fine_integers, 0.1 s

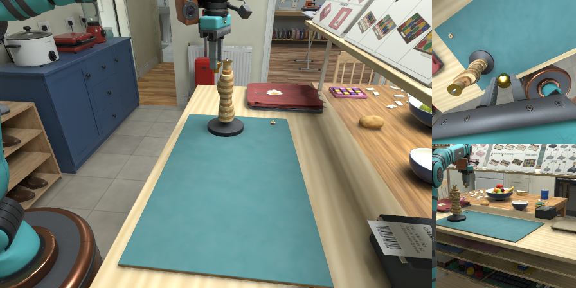R 756 159 278, 0 0 -100, -40 -91 1, 27. Camera 717 -580 461, 5 85 -52, 100 -5 0
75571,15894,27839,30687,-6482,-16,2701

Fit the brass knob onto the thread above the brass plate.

77652,22313,30459,31367,-2140,-14,1698
